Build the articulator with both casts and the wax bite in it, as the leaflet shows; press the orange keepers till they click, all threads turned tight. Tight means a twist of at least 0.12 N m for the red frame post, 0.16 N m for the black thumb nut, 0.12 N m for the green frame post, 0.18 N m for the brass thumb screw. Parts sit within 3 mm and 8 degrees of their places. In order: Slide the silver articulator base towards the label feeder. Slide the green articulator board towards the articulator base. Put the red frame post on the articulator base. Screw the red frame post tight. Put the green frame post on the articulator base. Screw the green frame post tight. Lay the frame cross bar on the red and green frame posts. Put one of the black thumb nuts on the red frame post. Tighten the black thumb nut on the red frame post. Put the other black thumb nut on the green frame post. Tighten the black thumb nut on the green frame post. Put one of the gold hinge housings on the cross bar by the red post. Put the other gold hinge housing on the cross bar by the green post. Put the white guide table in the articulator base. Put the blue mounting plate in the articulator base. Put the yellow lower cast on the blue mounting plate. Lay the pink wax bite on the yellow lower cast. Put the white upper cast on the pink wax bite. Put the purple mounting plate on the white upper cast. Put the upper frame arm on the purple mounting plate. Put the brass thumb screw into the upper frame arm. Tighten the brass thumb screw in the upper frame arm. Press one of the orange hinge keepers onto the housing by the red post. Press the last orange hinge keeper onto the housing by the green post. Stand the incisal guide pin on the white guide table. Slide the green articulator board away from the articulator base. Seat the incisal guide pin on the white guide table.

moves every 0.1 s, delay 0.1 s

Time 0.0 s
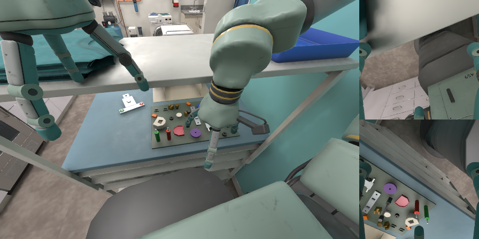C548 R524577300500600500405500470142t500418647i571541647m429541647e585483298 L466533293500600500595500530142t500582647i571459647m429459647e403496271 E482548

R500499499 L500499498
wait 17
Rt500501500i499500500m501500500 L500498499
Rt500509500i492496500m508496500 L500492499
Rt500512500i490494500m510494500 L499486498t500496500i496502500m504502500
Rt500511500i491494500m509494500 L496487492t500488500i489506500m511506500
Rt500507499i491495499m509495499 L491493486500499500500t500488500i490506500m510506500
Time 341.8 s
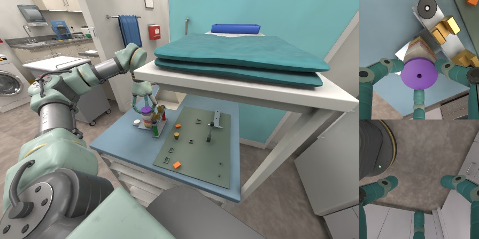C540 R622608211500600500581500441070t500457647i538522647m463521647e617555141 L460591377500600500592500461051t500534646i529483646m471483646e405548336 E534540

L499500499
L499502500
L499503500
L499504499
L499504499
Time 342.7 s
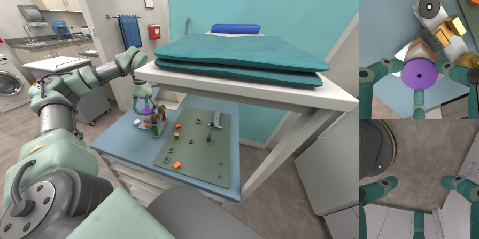C540 R622608211500600500581500441070t500457647i538522647m463521647e617555141 L460594377500600500592500461051t500534646i529483646m471483646e405549336 E534540

hold
L499499499
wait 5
Lt500495499i492504498m508504498
Lt500498499i497502499m503501499
Lt500501500i501500500m499500500
Lt500502500i502499500m498499500
Lt500503500i502498500m497498500
Li502499500
Li502499500
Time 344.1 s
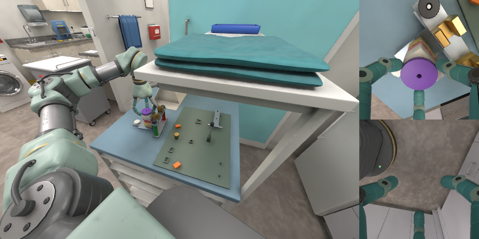C540 R622608211500600500581500441070t500457647i538522647m463521647e617555141 L460594377500600500592500461057t500537646i531481647m469482646e405549336 E534540

hold
L500498499m499500500
L500491499
L501482499500499500500t500502500i501499500m498499500
L514472499500494498500
L530466499499488496500t500501500
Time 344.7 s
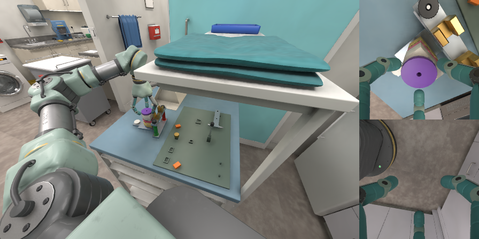C540 R622608210500600500581500441070t500457647i538522647m463521647e617555141 L460592377500600500592500462061t500538646i533481647m467481646e405549336 E534540

L551472506498482493500i501500500
L565484515496478490500
L573501524494476487500
L574512529492476485500
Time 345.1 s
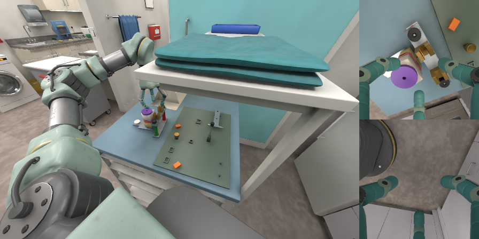C540 R623608211500600500581500441070t500457647i538522647m463521647e617555141 L474583379506600498597493478063t500539646i534480647m466480646e415545342 E534540

L573520530490476484500
L572524530489476484500
L573527527489476486500
L574529523489476489500
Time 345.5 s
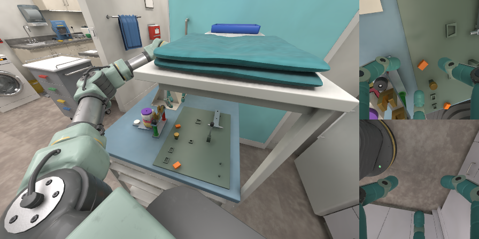C540 R622608210500600500581500441070t500457647i538522647m463521647e617555140 L499588389524597492597476507063t500539646i534480647m466480646e432550350 E534540

L576530517490477495500
L577530511491477500500
L579527502495477508500
L580525493498476515500
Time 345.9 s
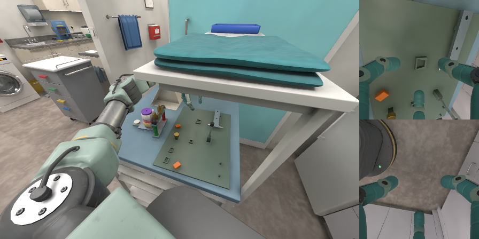C540 R622608210500600500581500441070t500457647i538522647m463521647e616555140 L525598395535593487589472536063t500539646i534480647m466480646e455557355 E534540

L577519483503477523500
L570515476506479528500
L551512477507484525500
L531511483507489518500
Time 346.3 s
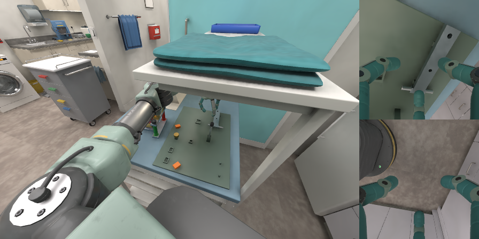C540 R622608210500600500581500441070t500457647i538522647m463521647e616555140 L550606391516599493580491559063t500539646i534480647m466480646e487555350 E534540

L512508491
hold
L498501499
hold
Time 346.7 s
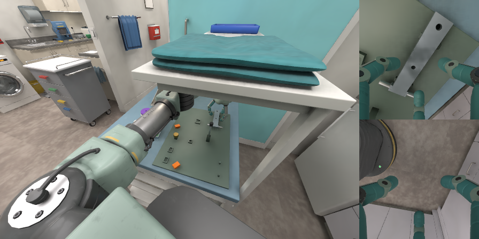C540 R622609210500600500580500441070t500457647i538522647m463521647e616555141 L558610388500600500575500566063t500539646i534480647m466480646e502554344 E534540

hold
hold
hold
L498499499500500500500
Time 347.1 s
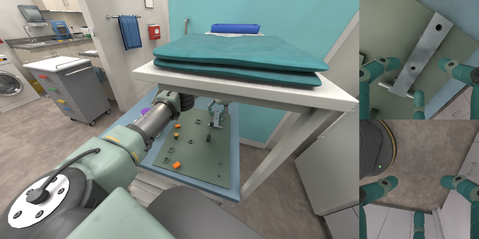C540 R622609210500600500581500441070t500457647i538522647m463521647e616555140 L558610388500600500575500566063t500539646i534480647m466480646e502554344 E534540

L497499499
hold
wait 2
L497505498
L497511498
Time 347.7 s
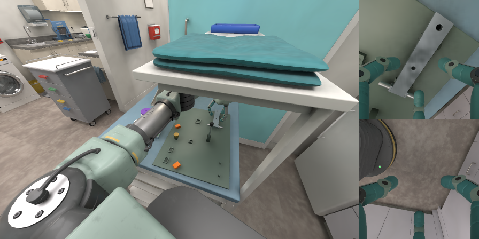C540 R622609210500600500581500441070t500457647i538522647m463521647e616555140 L558610388500600500575500566063t500539646i534480647m466480646e502554344 E534540

L497516498
L497515498
L497510498
hold
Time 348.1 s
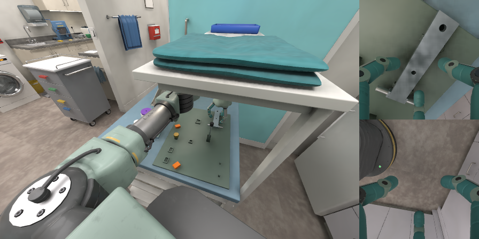C540 R622609210500600500581500441070t500457647i538522647m463521647e616555140 L558614387500600500575500566063t500539646i534480647m466480646e501557345 E534540

L498500499
Lt500496500i496502500m503502500
Lt500488500i490506500m510506500
Li490506500
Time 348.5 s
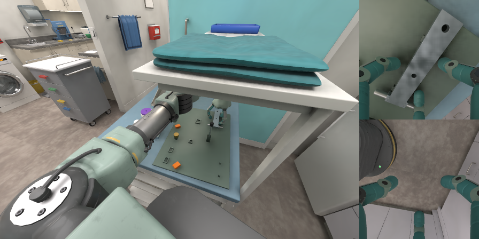C540 R622609210500600500581500441070t500457647i538522647m463521647e616555140 L558616387500600500575500566062t500538646i534481647m466480646e501558345 E534540

Lt500489500i490506500m510506500
L498499499t500498499i496502499m503502499
Lt500495498i492504497m506503498
Lt500492496i487508493m510505495
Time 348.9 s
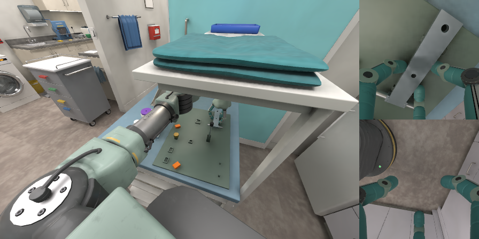C540 R622609210500600500581500441070t500457647i538522647m463521647e616555140 L558616387500600500575500566040t500527647i525486647m476487646e501558345 E534540

Lt500491497i487508494m510504496
Lt500490497i485509494m511503497
Li485510494m510500498
Li486510495
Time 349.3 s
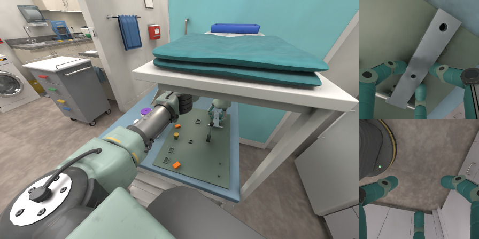C540 R622609210500600500581500441070t500457647i538522647m463521647e616555140 L558616387500600500575500566034t500524645i524485646m479491644e501558345 E534540

Lt500494498i486510494
Lm509498498
hold
hold
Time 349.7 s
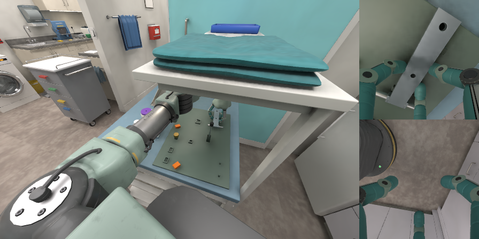C540 R622609210500600500581500441070t500457647i538522647m463521647e616555140 L558616387500600500575500566033t500523645i525485647m480490645e501558345 E534540

L498493499
L496488500500498499500i486511493m509497497
L483485509497492493500
L466485518494484487500
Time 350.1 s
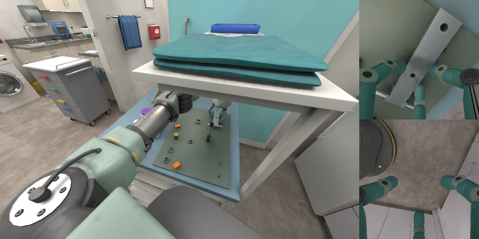C540 R622609210500600500581500441070t500457647i538522647m463521647e616555140 L558614387500600500574500567034t500523645i526486647m481490645e501557345 E534540

Re502500501 L444482522491475483500t500494498i484508494m507504497e425511527
L429477519489469482500e409514525
L421470510488465486500
L419465501487464490500
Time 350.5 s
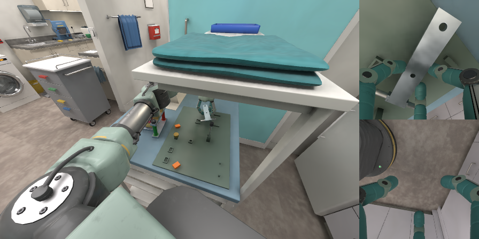C540 R622608210500600500581500441070t500457647i538522647m463521647e616554140 L541608394520598493552496585032t500522645i525485647m481492644e479559352 E534540

L421462492487465496500m508500497
L423460487488465501500
L425460482489466506500i485511494m508499498
L426460479490465509500
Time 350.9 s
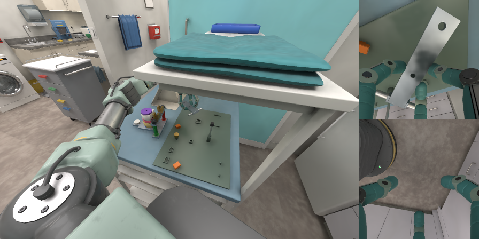C540 R622608210500600500581500441070t500457647i538522647m463521647e616554140 L515596392528595490513507599032t500522645i525485647m481493644e449559354 E534540

L426462477492465512500
L426464476494465514500
L425468475497465516500i485510493m507498497
L424474476499464516500
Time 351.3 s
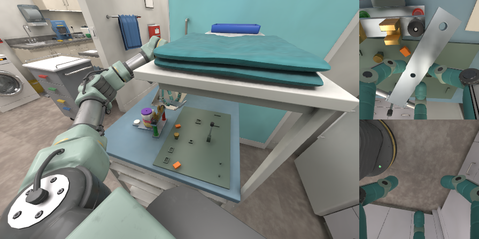C540 R622608210500600500581500441070t500457647i538522647m463521647e616554140 L490584385519598492471513595032t500522645i526486647m482493644e429553350 E534540

L424487480501465515500e451486474
L429500485502467514500e454491473
L448515491502475511500
L470523495502483507500i485511493m507497498
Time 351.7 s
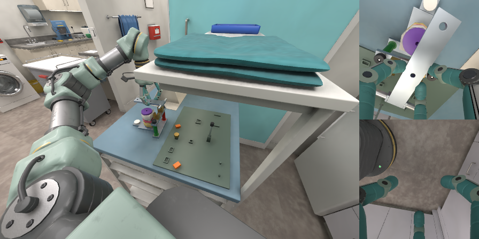C540 R622609210500600500581500441070t500457647i538522647m463521647e617555141 L465580379505600499435504576032t500522645i526486647m482492643e412548341 E534540

L488520499
hold
hold
hold
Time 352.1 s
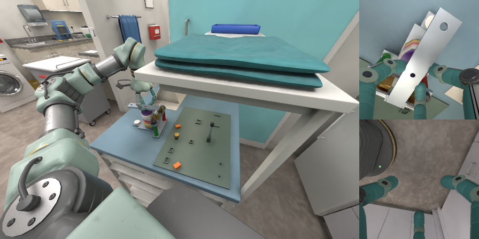C540 R623609210500600500581500441070t500457647i538522647m463521647e617554140 L460587379500600500427500568032t500522645i526486647m482492643e407550338 E534540

hold
hold
hold
L501498499
hold
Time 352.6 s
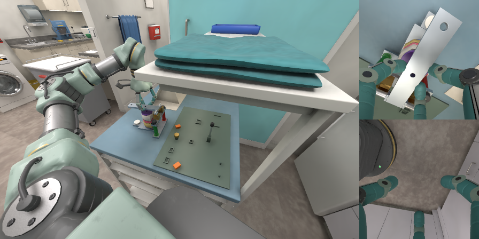C540 R622609210500600500581500441070t500457647i538522647m463521647e617554140 L460587379500600500427500569032t500522645i526486647m482492643e407550338 E534540

L501498499t500494497m507497499
hold
hold
hold
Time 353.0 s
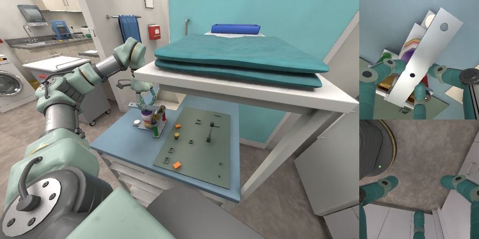C540 R622609210500600500581500441070t500457647i538522647m463521647e617554141 L460587379500600500427500569032t500522644i526486647m482491644e407550338 E534540

L500499500498500501500t500495498i483508493m506502497
L501501501496500501500
L501502501495500502500
L501504500496500501500i485510493m507500497
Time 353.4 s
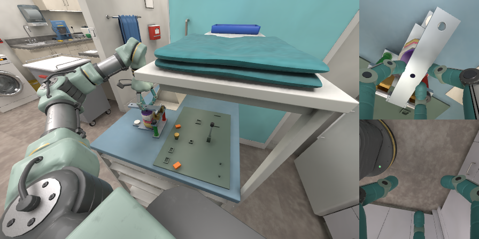C540 R622609210500600500581500441070t500457647i538522647m463521647e617554141 L461587379499600498427501569031t500521644i525485647m481493644e408550339 E534540

L500504499
L500504499i486511494m508498498
L499504499
L499505499
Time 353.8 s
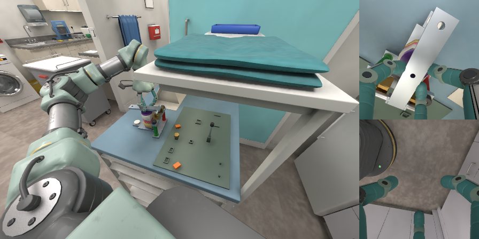C540 R622609210500600500581500441070t500457647i538522647m463521647e617554140 L461589379499600495427503569031t500522644i525485647m482493643e409550339 E534540

L499505499
L500505499i485511494m506497499
L500505499
L499505499
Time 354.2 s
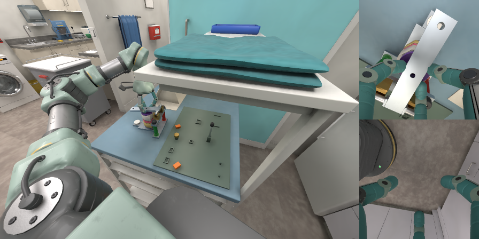C540 R622609210500600500581500441070t500457647i538522647m463521647e617554141 L461591380499600495427503569030t500521644i526486647m483494643e409551339 E534540

L499505499i485511493m505495499
L499498499
hold
hold
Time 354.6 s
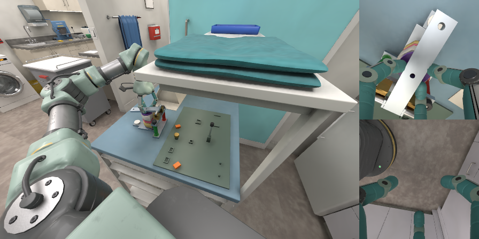C540 R622609211500600500581500441070t500457647i538522647m463521647e617554141 L461591380499600495427503569030t500521644i526486647m483493642e409552340 E534540

hold
hold
hold
L500499499t500495498i485512493m506495499
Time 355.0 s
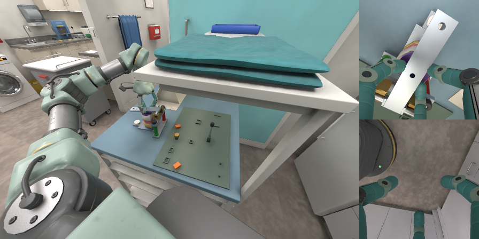C540 R622609210500600500581500441070t500457647i538522647m463521647e617554140 L461592379499600495427503569030t500521644i526486647m483493643e409551339 E534540

L500501499
hold
Lt500496499i488509496m503498500
Lt500499500i496503499m501499500
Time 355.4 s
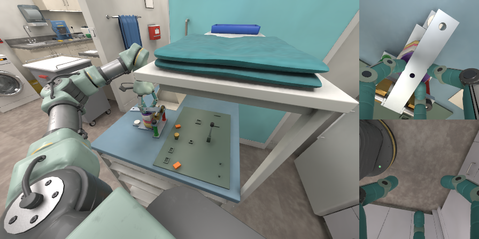C540 R622609210500600500581500441070t500457647i538522647m463521647e617554141 L461592379499600495427503569030t500521644i527486647m483493643e409552339 E534540

Lt500501500i500499500m499500500
Lt500502500i502499500m498499500
L499500499t500503500i502498500m497498500
Lt500504500i503498500m497497500
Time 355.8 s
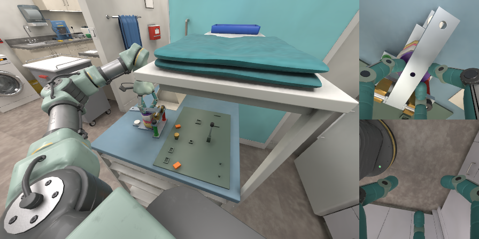C540 R622609211500600500581500441070t500457647i538522647m463521647e617554141 L461592380499600495427503569034t500523645i528485647m481493643e409552339 E534540

Lt500510501i506496500m491492502
L499499499t500510501i506495500m491492502
Lt500507501i506495500m492494502
Lt500503501i504496500m496497502
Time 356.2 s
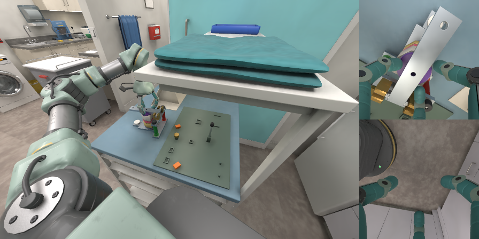C540 R622609211500600500581500441070t500457647i538522647m463521647e617554141 L461592379499600495427503569052t500533646i533482646m473485645e409552339 E534540

L499497499i499500500m498498501
L500489499i496502501
L502480498501499500500t500497500i497502500m503501500
L515473495501492498500t500490500i491505500m504502500
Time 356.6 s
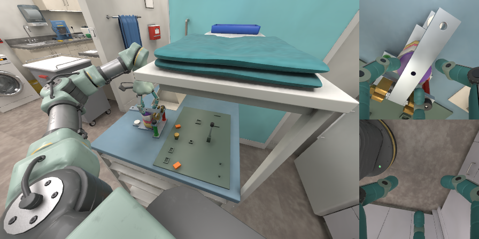C540 R622609210500600500581500441070t500457647i538522647m463521647e617554141 L461590379499600495427503569056t500535646i533481647m470483646e409551339 E534540

L531471490502483495500t500496500i490506500
L550479483503475489500t500496500i494504500m504502500
L563490478505469483500t500497500i495503500m504502500
L570505473505467478500m504502500e510529508
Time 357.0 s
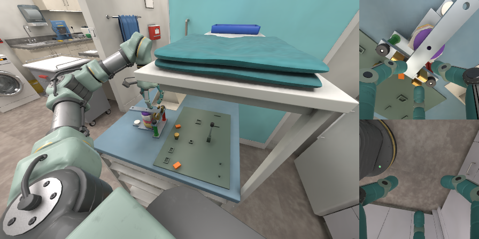C540 R622609210500600500581500441070t500457647i538522647m463521647e617554141 L472583376506600498416506553041t500528646i524486647m475485646e412549342 E534540

L571516471504465476500t500498499i496503498m503502499
L563531467500465482500t500501500i499501500m499500500
L551544464496465491500t500500501m501500500
L530548462491467505500t500500501i501499501
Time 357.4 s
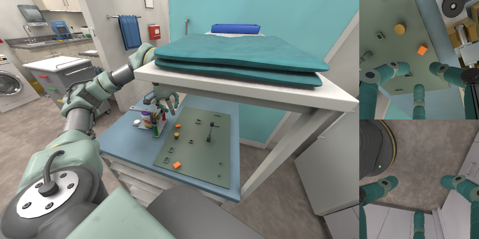C540 R622608211500600500581500441070t500457647i538522647m463521647e617554141 L495589367527596509405525517035t500526646i521488646m477487646e417559344 E534540

L508543462488471518500
L496532469488478522500
L495522478491486519500
L498513488494493512500
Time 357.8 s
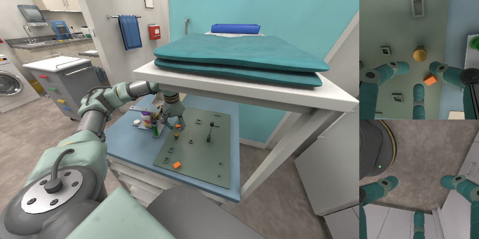C540 R622609210500600500581500441070t500457647i538522647m463521647e616554141 L498603355508600503402508484035t500526647i522487647m478487646e426565348 E534540

hold
L499502498499499502500
hold
hold
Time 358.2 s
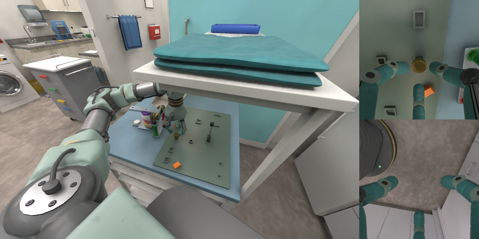C540 R622609210500600500581500441070t500457647i538522647m463521647e616554141 L498606353500600500402500480035t500526647i522487647m478487646e430565350 E534540

hold
L499505499
L499512498
L499516498
L499515499
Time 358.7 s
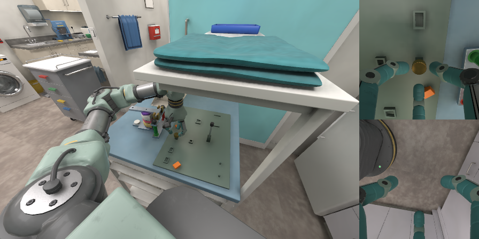C540 R622609210500600500581500441070t500457647i538522647m463521647e616554141 L498607353500600500402500480035t500526647i522487647m478487646e430566350 E534540

L499510499
hold
hold
Lt500495500i496502500m502502501
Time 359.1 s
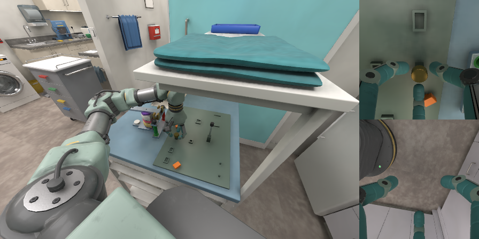C540 R622609210500600500581500441070t500457647i538522647m463521647e617554141 L498612353500600500402500480035t500526647i522487647m478487646e430569349 E534540

Lt500489500i495503500m509506501
L499499500t500494500
Lt500494500i495503500m505503500
Lt500500499i495503500m500500499
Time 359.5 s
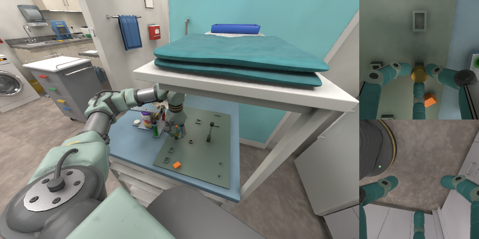C540 R622609210500600500581500441070t500457647i538522647m463521647e616554141 L498612353500600500402500480024t500519647i518490647m483490648e430569349 E534540

Lt500494497i495503497m507505496
Lt500491496i492505495m512508494
Lt500490496i491505495m513509494
Lm512508494
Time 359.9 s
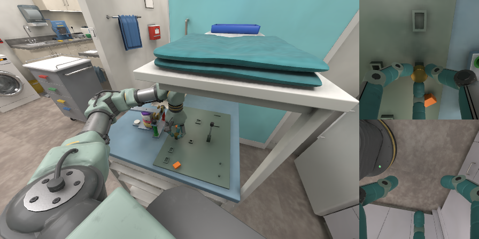C540 R622609210500600500581500441070t500457647i538522647m463521647e617554141 L498612353500600500402500480021t500518647i516491646m484490647e430569349 E534540

L499499499
hold
hold
L499486499
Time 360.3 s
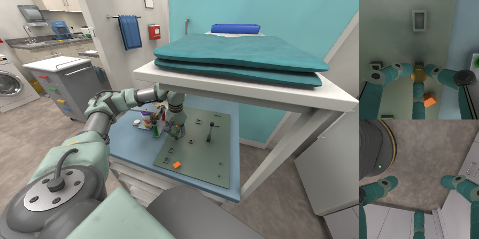C540 R622609210500600500581500441070t500457647i538522647m463521647e617554141 L498612353500600500402500480021t500518647i516491646m484490647e430569349 E534540

L498474501499499498500
L496464507495495492500
L491461515491490485500
L484453526490483481500i490504495m511509494
